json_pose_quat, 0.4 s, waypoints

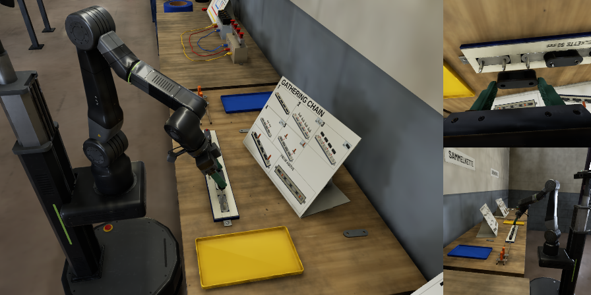R 436 -251 91, 48 -1 -88, 1 100 0, 73. Base. Camera 301 -1015 793, 14 78 -61, 98 -17 0
{"arm": {"position": [0.436, -0.251, 0.091], "rotation": [0.249, 0.003, 0.968, -0.002], "gripper": 0.073}, "base": [0.000, 0.000, 0.000]}

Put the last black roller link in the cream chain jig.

{"arm": {"position": [0.436, -0.252, 0.075], "rotation": [0.252, 0.002, 0.968, -0.007], "gripper": 0.064}}
